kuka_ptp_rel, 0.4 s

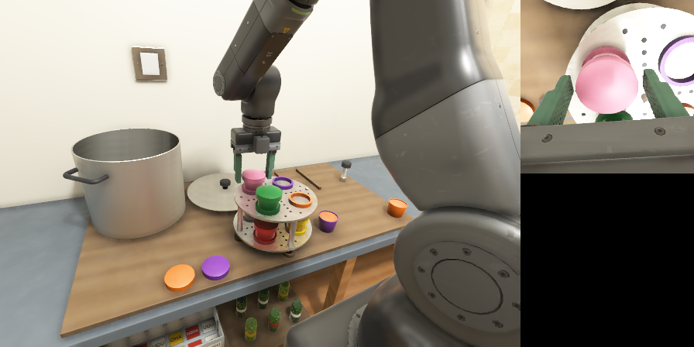R joints -11 36 98 0 46 16, 504 16 164, 0 0 -100, -9 -100 0, 72. Torso joints 515. Base. Camera 9 272 451, 78 -43 -45, -46 -89 7

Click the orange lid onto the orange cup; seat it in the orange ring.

PTP_REL {A1 -0.08, A2 -1.99, A3 -0.65, A4 0.00, A5 2.61, A6 0.08}
GRIP(71.6)
